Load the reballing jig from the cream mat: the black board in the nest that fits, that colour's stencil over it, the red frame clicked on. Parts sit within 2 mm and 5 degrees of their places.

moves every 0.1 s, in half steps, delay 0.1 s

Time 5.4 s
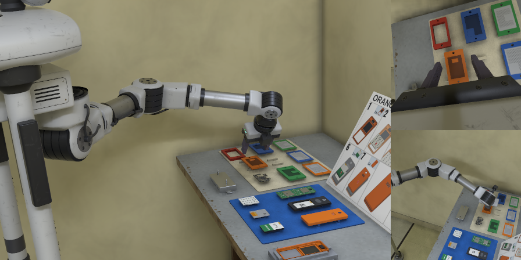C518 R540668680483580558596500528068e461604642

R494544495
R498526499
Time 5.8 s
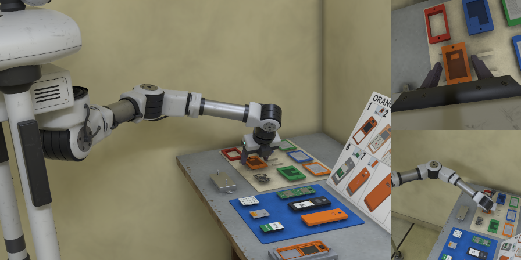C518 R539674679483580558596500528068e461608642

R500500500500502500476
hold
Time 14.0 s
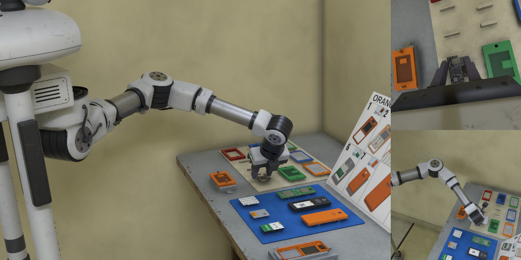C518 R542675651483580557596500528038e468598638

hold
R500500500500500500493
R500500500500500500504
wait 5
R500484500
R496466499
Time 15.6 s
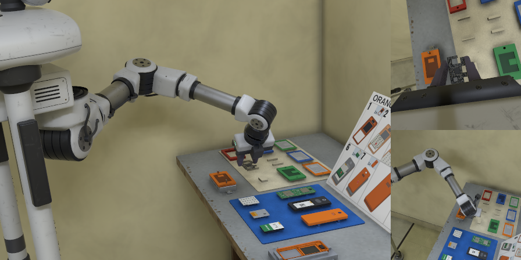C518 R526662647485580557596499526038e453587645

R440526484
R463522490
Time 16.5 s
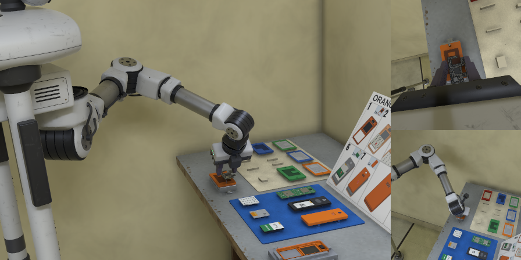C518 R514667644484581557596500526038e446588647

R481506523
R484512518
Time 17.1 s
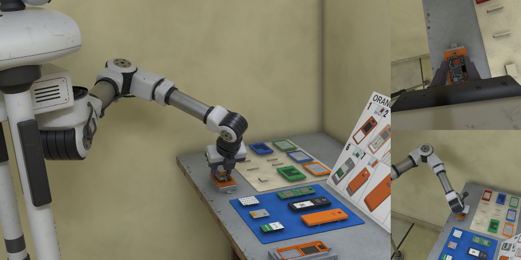C518 R511670648484581557596500526038e442589648

hold
R501502498
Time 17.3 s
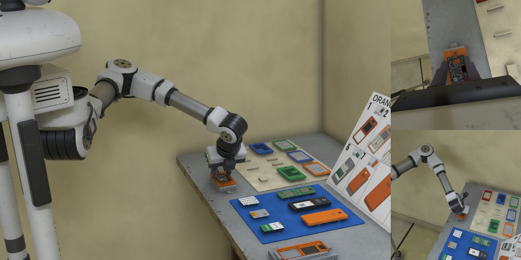C518 R511671648484581557596500526038e443589648

hold
R500500500
R500500500500500500510
R500500500500500500508
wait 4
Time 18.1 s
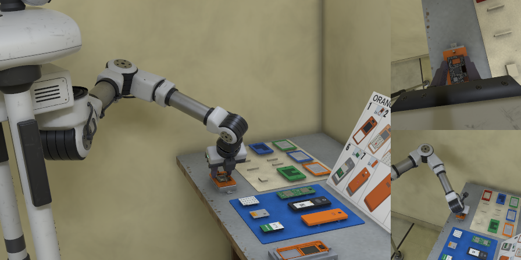C518 R511671648484581557596500526038e443590648

hold
hold
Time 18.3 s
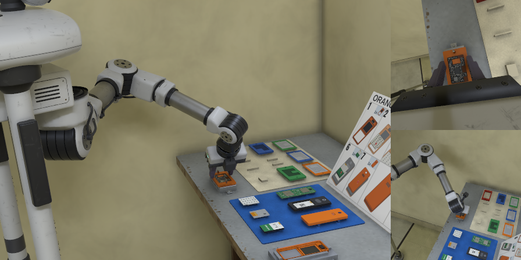C518 R511671648484581557596500526048e443590648

hold
hold
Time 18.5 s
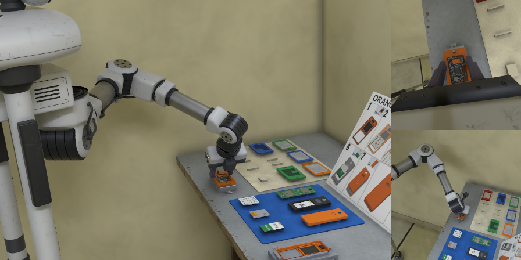C518 R511671648484581557596500526046e443590648

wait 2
R500486500
R504470501500502500500
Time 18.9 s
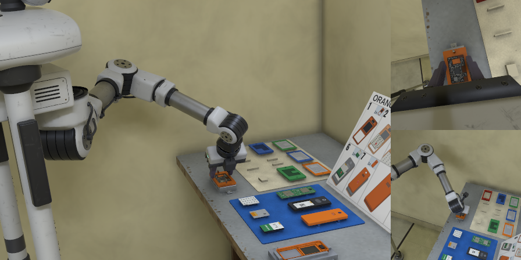C518 R511670648484581557596500526046e442589648

R531460505500518500500
R561462507500538500540
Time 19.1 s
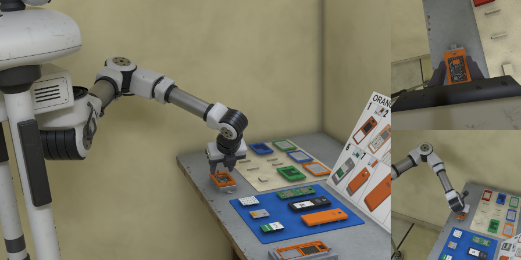C518 R513666649487581558598500521046e442586648

R586478511502554501540
R599494513503562500540
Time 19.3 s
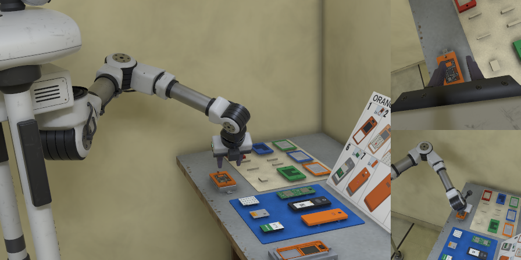C518 R522663650499581559600500502055e444585647

R604502513501566498540
R607502513501568498538
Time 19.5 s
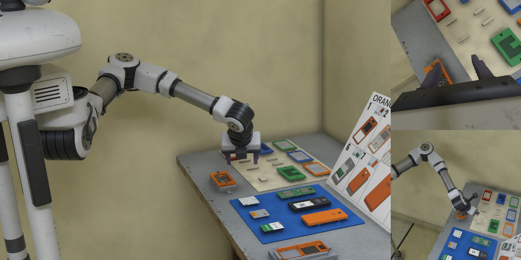C518 R533663651513580558598500478083e446585646

R607500513501568498500
R605502515501566498500
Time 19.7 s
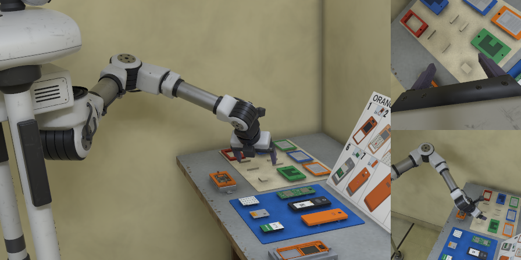C518 R545663653527580554589501455107e447586646

R605502515501566498500
R605502512501568498500e520522497
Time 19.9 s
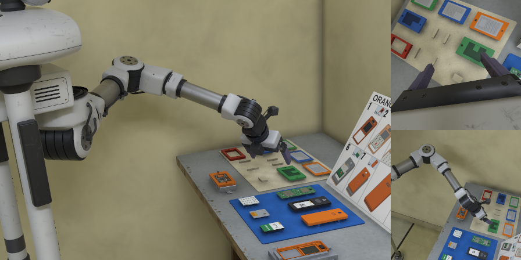C518 R556663654539580546576501435107e449588646

R605502512500566497500e527520493
R604504513500564497500e537532490
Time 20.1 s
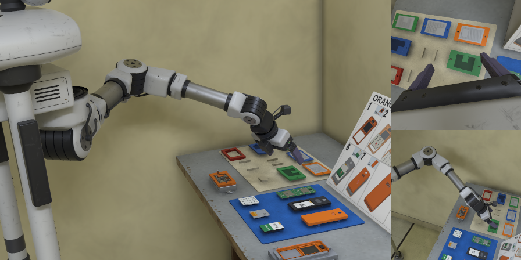C518 R567664655549580535557501418107e452590645

R598510514500556497500
R588516512500544497500
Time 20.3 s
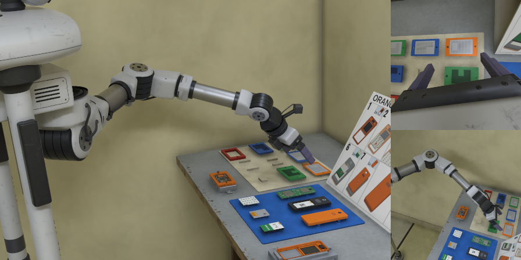C518 R578664657556580524539500408107e458595644

R564520507500526497500
R539518504
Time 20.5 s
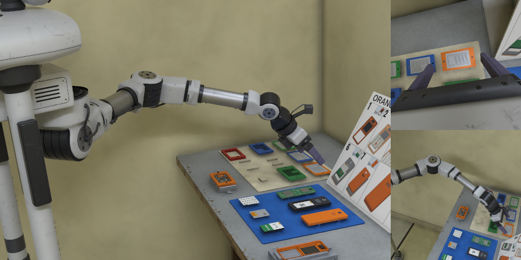C518 R586666658558579517528500404107e463600641

R518510503501502498500
R506504502
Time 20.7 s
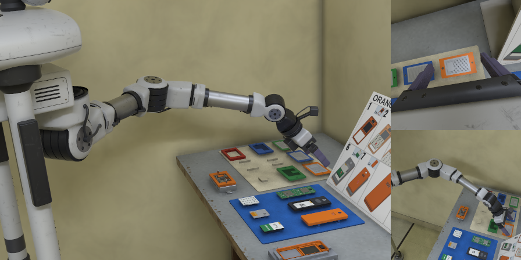C518 R588667658559579517527500404107e465602640

hold
hold
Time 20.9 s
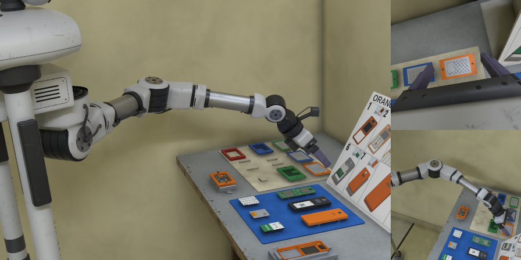C518 R588668658559579517527500404107e465602640

R499512502
R498522503
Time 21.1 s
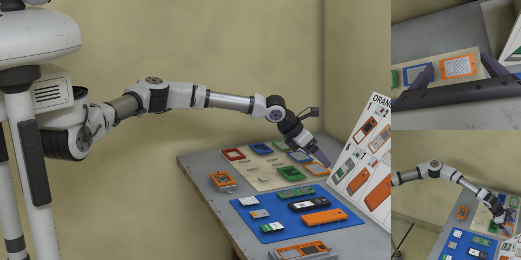C518 R588668658559579517527500404107e465602640

R500528503
R500530503
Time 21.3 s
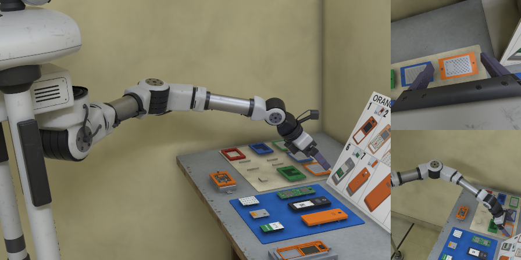C518 R588671658559579517527500404107e465604640

R500522500
R500512500
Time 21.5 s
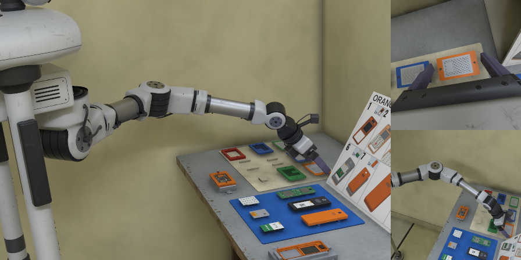C518 R588674659559579517528500404107e466606640

hold
hold
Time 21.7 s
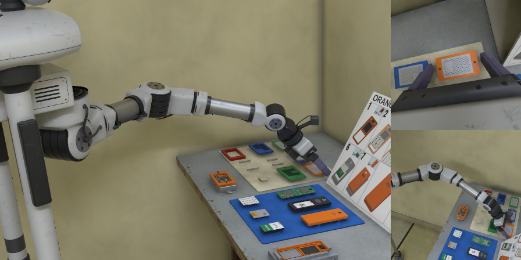C518 R588675659559579517528500404107e466606640

R500500500500500500484
hold
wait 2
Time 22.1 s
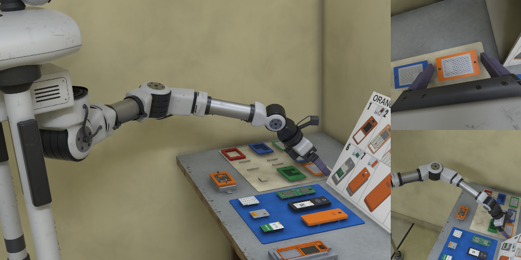C518 R588675659559579517528500404107e466606640

hold
R500500500500500500493
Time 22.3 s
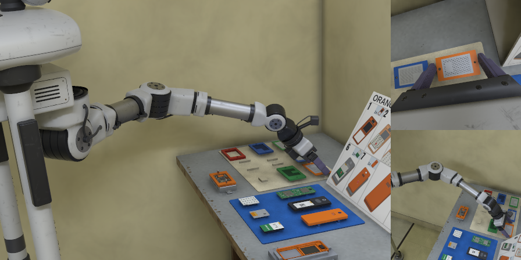C518 R588675659559579517528500404095e466606640

hold
hold
R500482500
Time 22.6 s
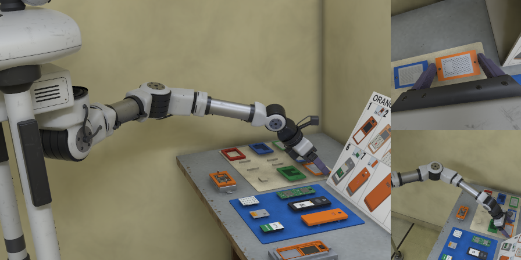C518 R588675659559579517528500404095e466606640

R494462498
R470448493
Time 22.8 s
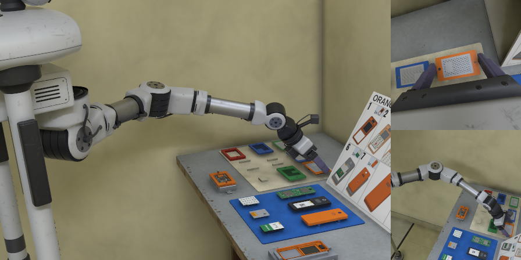C518 R588671658559579517527500404095e465604640

R441446489
R414464482
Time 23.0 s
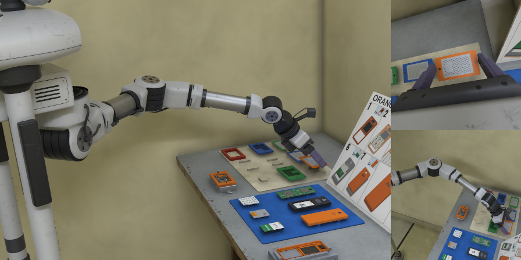C518 R582665657559579518528501404095e459598643

R395486478
R387500475499502502500
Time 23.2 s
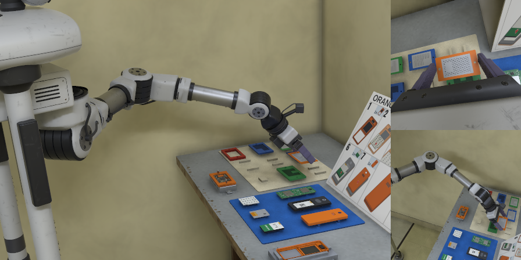C518 R571663655560578518528501404095e448594647

R384502476
R384500476e398470515
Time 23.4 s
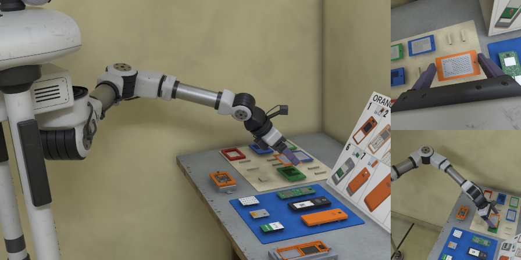C518 R558663652559579517527501404095e437591650

R386500474e398470508
R387502475499502502500
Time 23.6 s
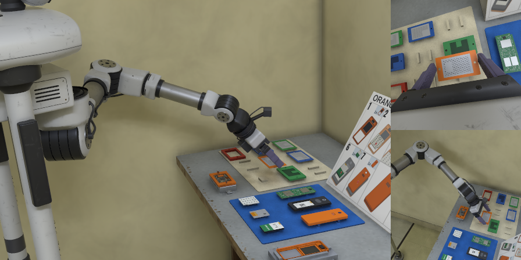C518 R546663649559579517527500404095e426588651

R387504475
R392506476
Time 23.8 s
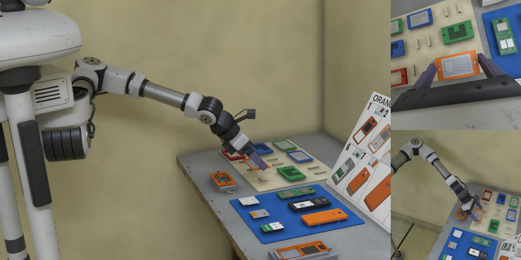C518 R534663647559579517526500404095e415586650

R402510478
R425516485e431500490
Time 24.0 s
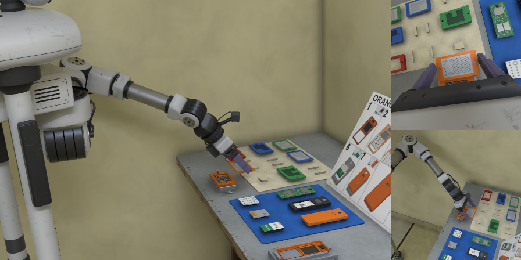C518 R523664644559579516526500404095e405586649

R451518489500502500500e454500492
R476512495
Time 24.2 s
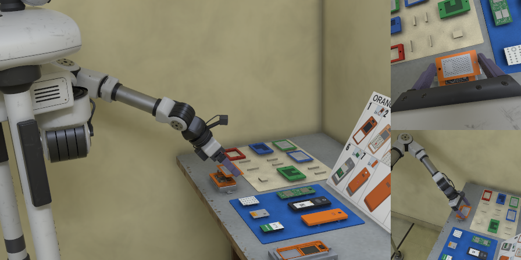C518 R518666643559579516526500403095e400586648

hold
hold
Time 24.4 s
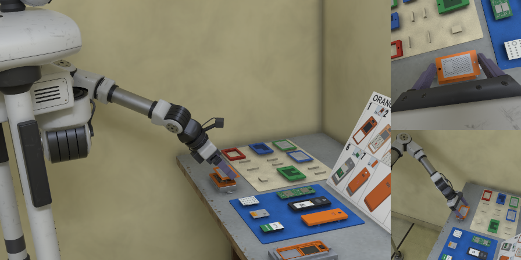C518 R517666643559579516526500403095e399586648

hold
R496502502
R492502504
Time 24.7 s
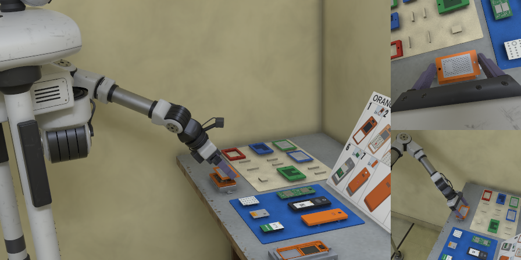C518 R517666643559579516526500403095e399586648

R488504506
R488504506
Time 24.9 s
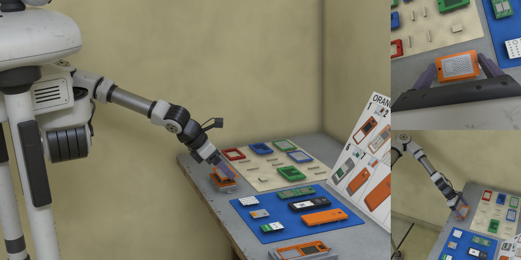C518 R516666644559579516526500403095e397586648

R491502506
R492502504
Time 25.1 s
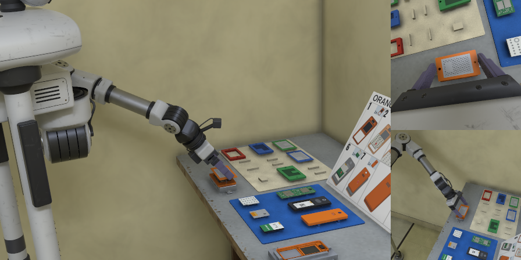C518 R514667644560579516525500403095e396586647

R496504502
R500506500
